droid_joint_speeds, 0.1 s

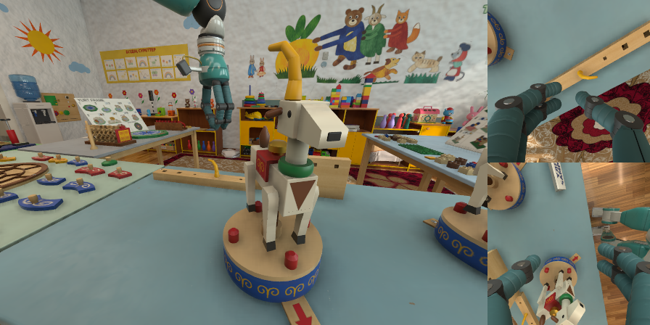R joints 133 67 -81 128 117 -85 -92, 349 -109 272, 0 0 -100, -100 1 0, 71, tips 0 -44 146, 12 43 147, -12 44 147. L joints 128 73 -110 88 -67 74 100, 560 292 191, 1 -1 -100, 41 91 0, 17, tips 0 17 146, 12 -17 147, -12 -16 147. Torso joints 414. Base. Head 25 19. Camera 185 39 240, 86 40 -33, 42 -91 0

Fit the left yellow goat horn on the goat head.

[0.06, 0.02, 0.04, -0.01, 0.05, -0.04, 0.00, 0.43, 0.000, 0.000, 0.000, 0.000, 0.000, 0.000, 0.000, 0.000, 0.000, 0.02, -0.12, -0.35, -0.18, 0.10, -0.30, 1.46, 0.87, 0.000, 0.000, 0.000, 0.000, 0.000, 0.000, 0.000, 0.000, 0.000, -0.017, 0.000, 0.000, 0.00, 0.00, 0.00]
